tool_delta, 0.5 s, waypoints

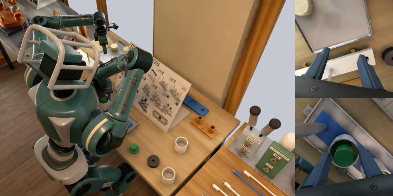R -229 1114 884, -2 99 16, 99 0 15, 50. L -252 1086 1231, 1 100 0, 21 0 -98, 51. Base. Camera 1213, 0 78 62, 100 0 0

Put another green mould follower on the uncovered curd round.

R502501484500500500527 L621518522499510520500 B500500500
